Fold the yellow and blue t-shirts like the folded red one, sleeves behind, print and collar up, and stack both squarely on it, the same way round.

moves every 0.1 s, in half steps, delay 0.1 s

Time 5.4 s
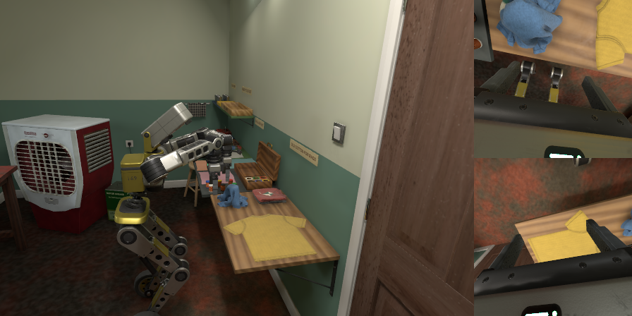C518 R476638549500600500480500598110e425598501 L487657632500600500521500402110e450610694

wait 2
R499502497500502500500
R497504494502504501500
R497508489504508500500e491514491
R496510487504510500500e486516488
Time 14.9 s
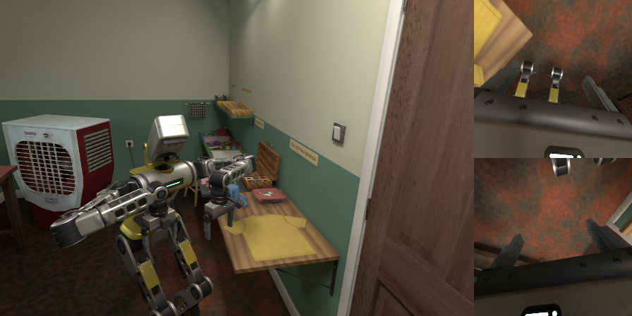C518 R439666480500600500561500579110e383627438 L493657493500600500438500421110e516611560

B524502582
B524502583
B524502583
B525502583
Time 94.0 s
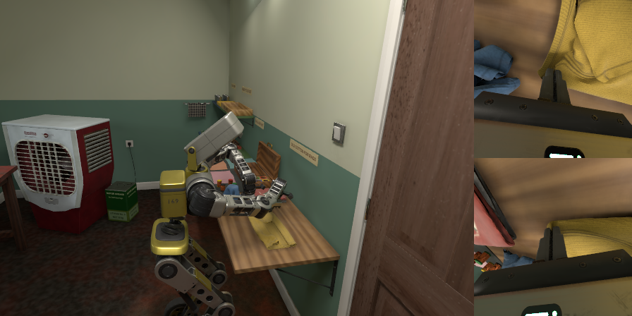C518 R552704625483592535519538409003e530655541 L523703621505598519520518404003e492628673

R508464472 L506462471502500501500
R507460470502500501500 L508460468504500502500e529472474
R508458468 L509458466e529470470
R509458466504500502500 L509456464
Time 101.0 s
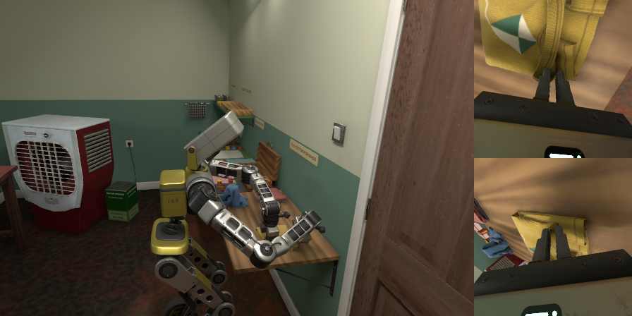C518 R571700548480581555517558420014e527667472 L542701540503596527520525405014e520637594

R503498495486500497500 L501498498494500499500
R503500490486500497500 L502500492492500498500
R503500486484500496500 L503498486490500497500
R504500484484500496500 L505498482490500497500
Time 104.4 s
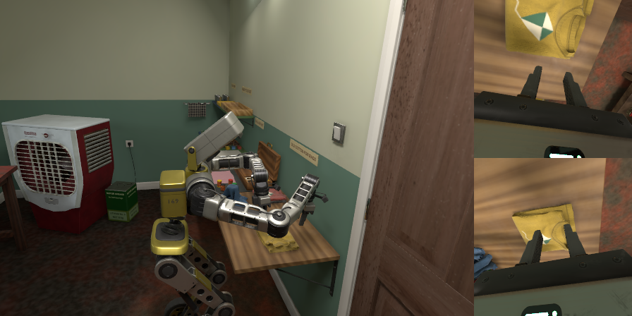C518 R576675545488598515520517404038e540641482 L535675547510599493520491402039e522628622

R493496492499492497500 L507502517499500502500
R491494486497490496500e497488485 L510502521
R489494483496486495500e496484482 L511504526499500502500
R484492483496484495500 L512506529501500503500
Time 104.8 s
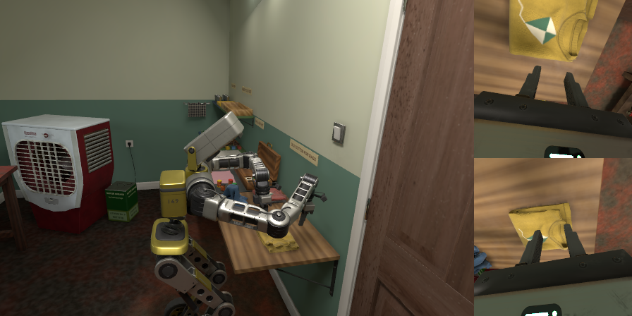C518 R575675543489599513525515405038e540640480 L536676550510599493521491403042e522628625

R481492481497484496500e492484476 L514506530500500504500
R480492478497484496500e489480469 L513506527500500504504
R478492477496484495500 L513506527
R475494478496484495500 L513508527499500502500
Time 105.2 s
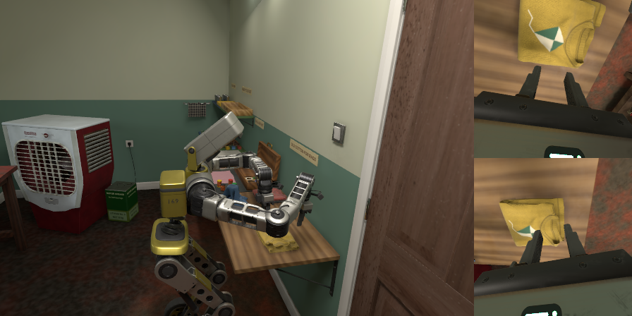C518 R570673538491599509539511409038e538636474 L539677557507600493521491403046e520630631

R475494478496484495500 L512510524
R473494477497484494500 L510510523499500502503
R473494479497484494500 L511510522501500503500
R471496478496484495500e487488473 L511510522501500503500e501504507
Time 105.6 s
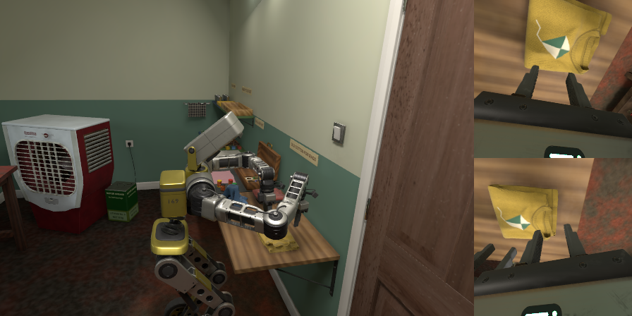C518 R565672534495600505550507414038e535635468 L542679562506600492521491403049e519631636

R472496476497484496500e485486472 L510510519500500504500e494510512
R470496475497482496500 L510510519
R467498476496482495500 L511510517499500502500
R467498476496484495500 L509510514499502502503
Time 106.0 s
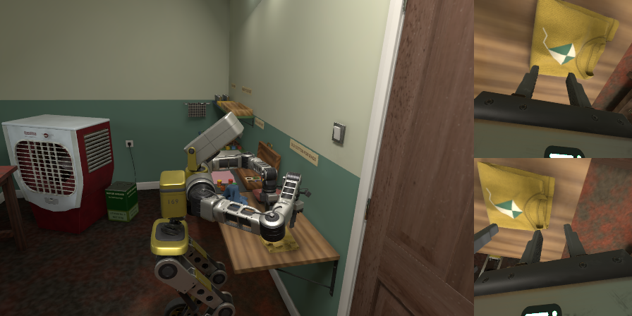C518 R559671529498600502559503420038e533633464 L544681566503600492521491403049e518633638

R467498476496480498500 L509512514
R465500475498476499500 L509514514
R463500476498472499500 L509514514
R458500476500468500500 L508514511
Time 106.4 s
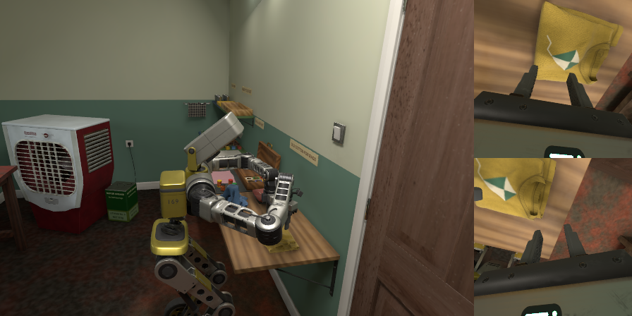C518 R551671523501600500573499431038e527633456 L546684569502600492520491402052e517635640

R457500475500468500500 L509516509
R455500474499468502500 L507518508
R451500473499466502500 L506518510
R449500472500466500500 L506518510
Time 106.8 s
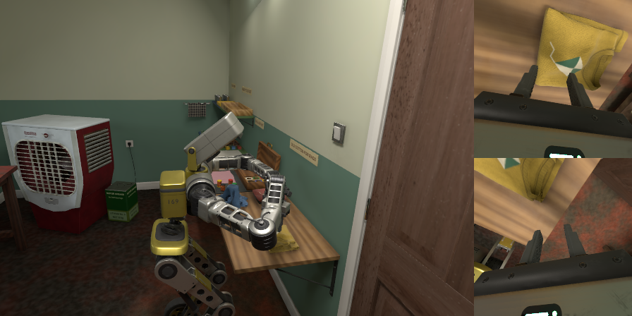C518 R543671519501600500586499448038e523633452 L548687571502600491520491402052e517636641

R447500472500468500500 L507520508
R447500472499468502500 L506520505
R452500475499472502500 L505518503
R459500479499476502500 L505516503
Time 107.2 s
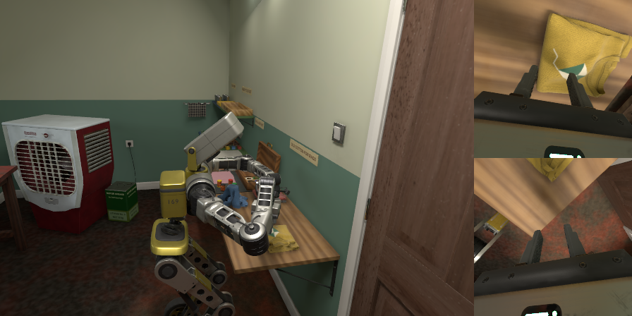C518 R530671512501600500597499474038e513633443 L549692573502600492520491402052e516639642

R470500484500482500500 L504514502
R479500489500488500500 L502510501
R489500494
R496500498
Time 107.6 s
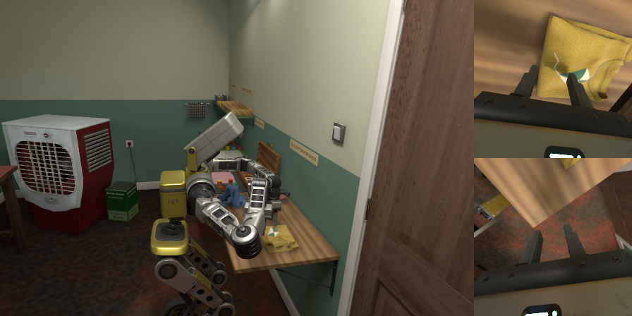C518 R524670509501600500599499485038e510633440 L550694573502600492520491402052e516640642

hold
hold
L500506500
L499512502
L499522502499498502500
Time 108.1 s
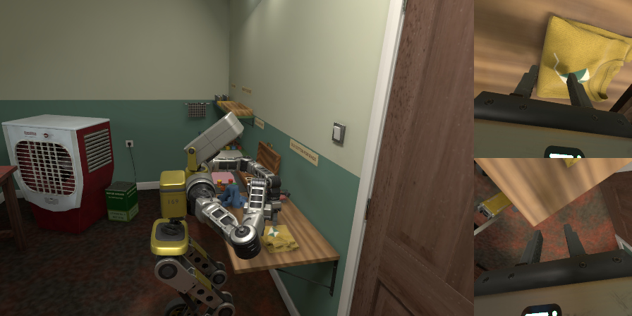C518 R524670509501600500599499486038e509633440 L550695573502600492520491402052e516640642

L499530502499498502497
L499534502
L499530502
L499524502
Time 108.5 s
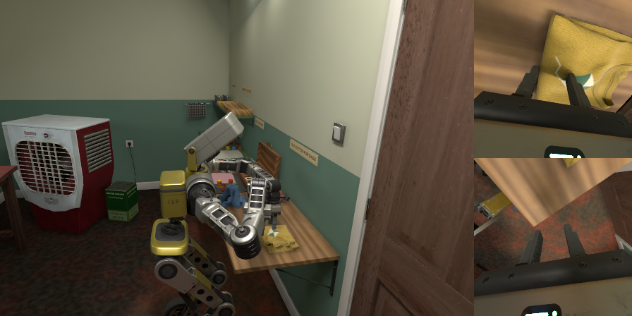C518 R524671509501600500599499486038e509633440 L550701573501600491521491403049e516643642

L499518502502500501500
L499508502
hold
hold
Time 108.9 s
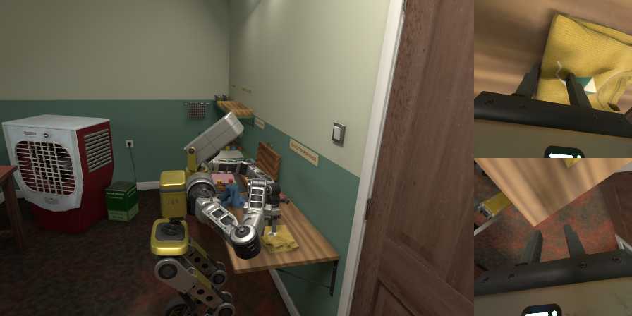C518 R524670509501600500599499486038e509633440 L550704574501600492521492403049e515645642

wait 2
L500504500
L500506500
L500506500
L500504500
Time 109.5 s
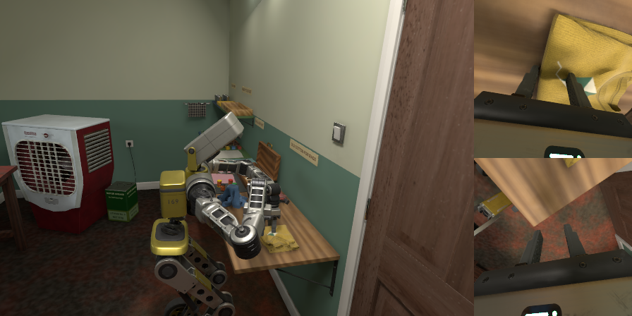C518 R524670509501600500599499486038e509633440 L550705574501600492521492403049e515645642

L500504500
L500504500
L500506500
hold
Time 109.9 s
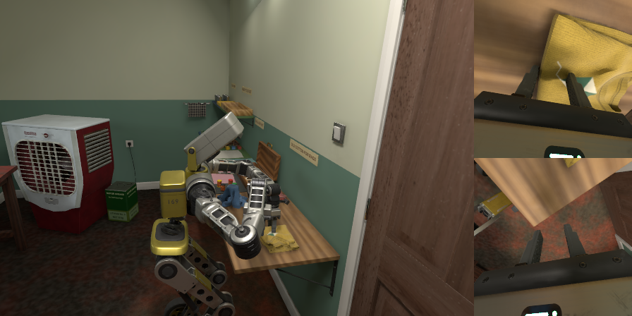C518 R524670509501600500599499486038e509633440 L550705574501600492521492403049e515645642

hold
L500504500
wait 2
L501506498500500500491
hold
L500504496502500501492
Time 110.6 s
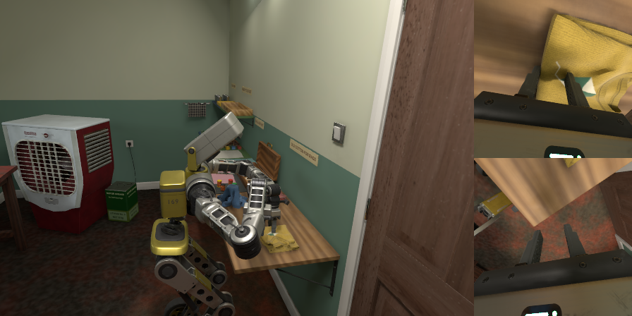C518 R524670509501600500599499486038e509633440 L550706573502600491521491403040e515646642

L500504496502500501500
L500506496502500501497
hold
L499504497500500500494
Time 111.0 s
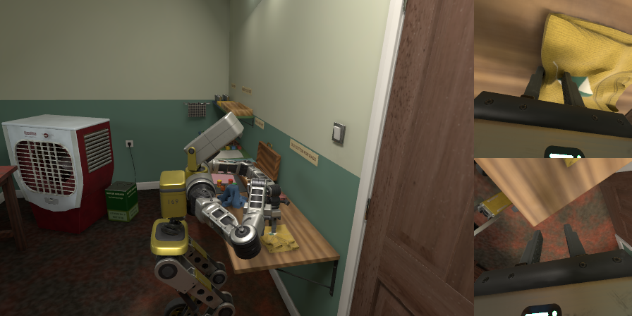C518 R524670509501600500599499486038e509633440 L550706572501600492521491403033e516646641

L500506496
L500506496502500501495
L500506496
L500506496501500503494
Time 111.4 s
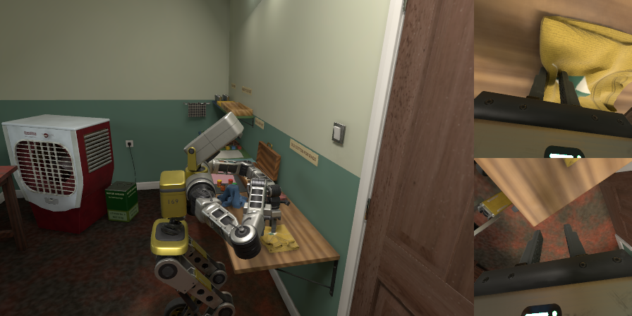C518 R524670509501600500599499486038e509633440 L550706571502600492521492403023e516646640

L500506496
L500506496500500500495
L498506495
L498506495500500500495
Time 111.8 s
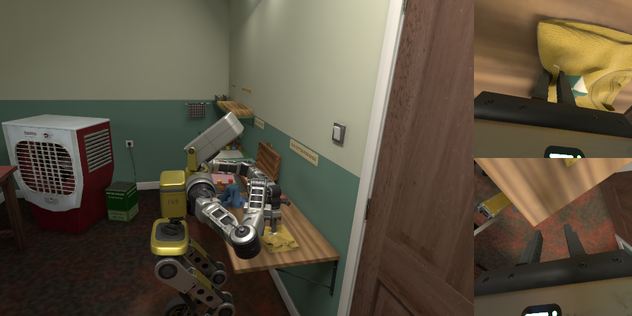C518 R524670509501600500599499486038e509633440 L550706571502600491521491403014e516646639

L500506496
L501506494502500501496
hold
L499506493
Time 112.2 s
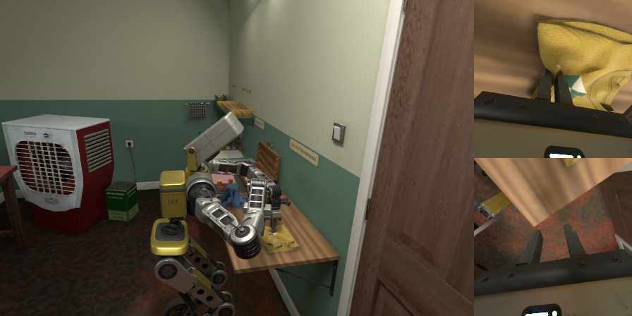C518 R524670509501600500599499486038e509633440 L551706570502600492521492403008e517646638

hold
L500506496
hold
hold
L499508497
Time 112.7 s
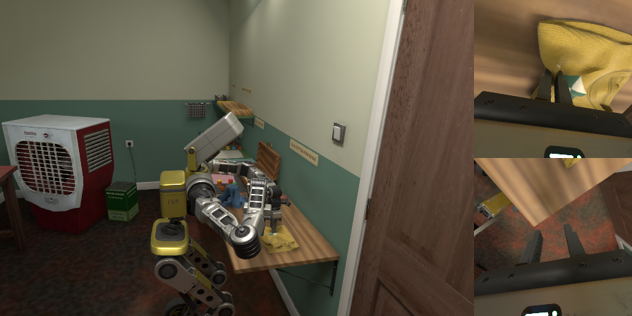C518 R524670509501600500599499486038e509633440 L551706569502600492521492403008e517646637

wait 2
L500498500497500501500
L499494497496500500500
L499484497494500499500
L499474497492500498500
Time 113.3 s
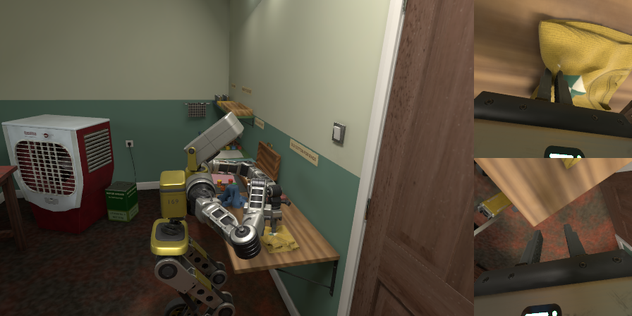C518 R524671509501600500599499486038e509633440 L551704569502599489521489403007e517645639

L502464501490500497500
L501458503488500498500
L501456503488500498500
L500458504488500498500
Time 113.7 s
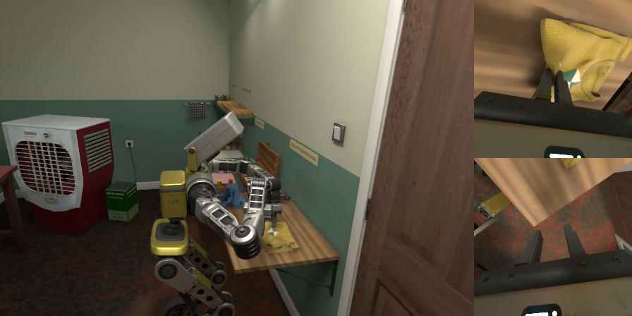C518 R524670509501600500599499486038e509633440 L551697569503598482521482404007e516643642

L502456505490500497500
L501452507492502498500
L502452510492500498500
L501452512489500499500
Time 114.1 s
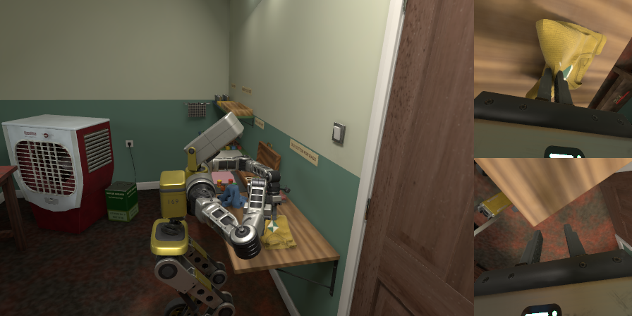C518 R524670509501600500599499486038e509633440 L551687570505597475520475405007e514640647

L502454514489500499500
L502456514492500498500
L502460514492500498500
L502464514492500498500
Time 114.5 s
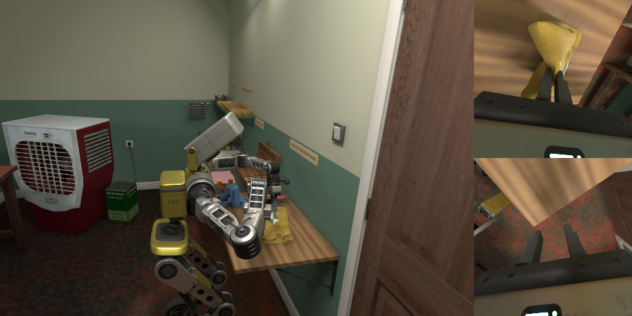C518 R524670509501600500599499486038e509633440 L551677573506595469519468407007e512638651

L504470513492498498500
L503476513492496498500
L503480513494492499500
L504482513496488498500
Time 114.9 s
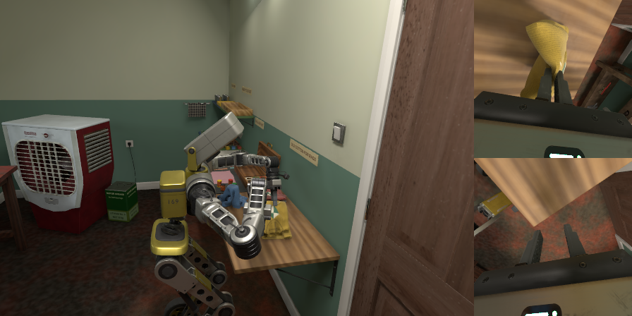C518 R524670509501600500599499486038e509633440 L552670577509592463522462410007e509636656

L504484513496486498500
L503484513496486498500
L504486513498484499500
L504486513498484499500
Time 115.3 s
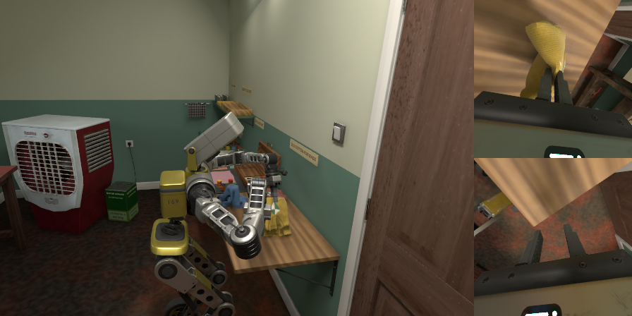C518 R524670509501600500599499486038e509633440 L552667579514592462530460413007e507635658

L504486513496486498500
L503486515496486498500
L503488515498486499500
L503488513498486499500
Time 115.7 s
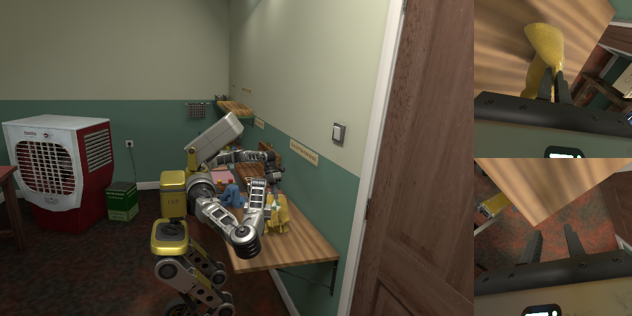C518 R524670509501600500599499486038e509633440 L553664582519591462539458418007e505634661

L504488513496484498500
L504488513496484498500
L504490513498486499500
L504492513498486499500
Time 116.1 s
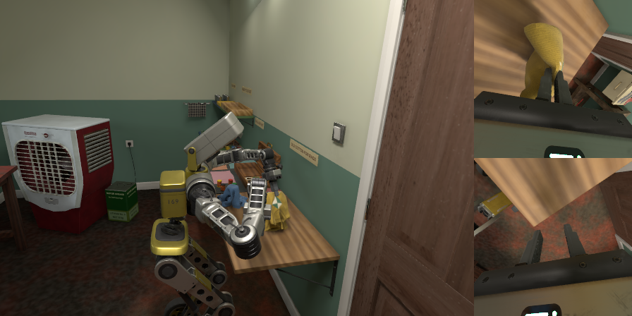C518 R524670509501600500599499486038e509633440 L554662585524590463547456424007e503633663

L504492513496486498500
L503492513496484498500
L503492515498484499500
L503492515498486499500
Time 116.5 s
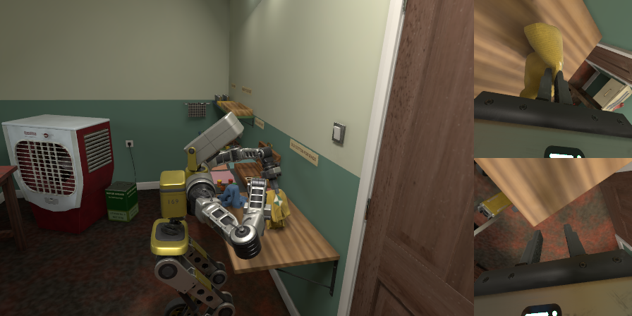C518 R524670509501600500599499486038e509633440 L555660588529589464555454430007e501632665

L504494513496486498500
L503494513496486498500
hold
L501498503
